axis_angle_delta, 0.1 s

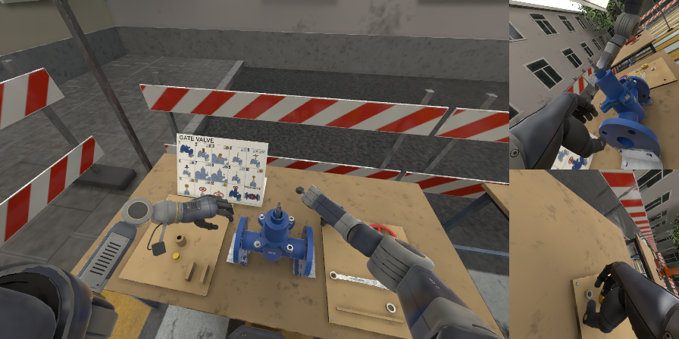R 597 -233 743, -21 -19 -96, 67 -74 0, 15, tips 18 26 107, 17 68 108, 7 44 74, -10 40 66, -21 39 60. L 411 168 943, 22 -40 -89, -44 78 -45, 40, tips 15 -19 124, 21 -74 125, 4 -74 125, -12 -75 122, -28 -77 109. Base. Camera 115 15 1491, 70 12 -70, 17 -99 0

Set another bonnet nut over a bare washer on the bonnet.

right position: 0.0 -0.1 -1.2; rotation: -0.31 -0.07 0.95 0.2; gripper: 1.5; thumb: 0.0 0.0 0.0; index: 0.0 0.1 -0.1; middle: 0.0 0.0 0.0; ring: 0.0 0.1 -0.1; little: 0.0 0.0 0.0
left position: 0.0 0.0 0.0; gripper: 4.0; thumb: 0.0 0.0 -0.1; index: 0.0 0.0 0.0; middle: 0.0 0.0 0.0; ring: 0.0 0.0 0.0; little: 0.0 0.0 0.0
base: 0.0 0.0 0.0
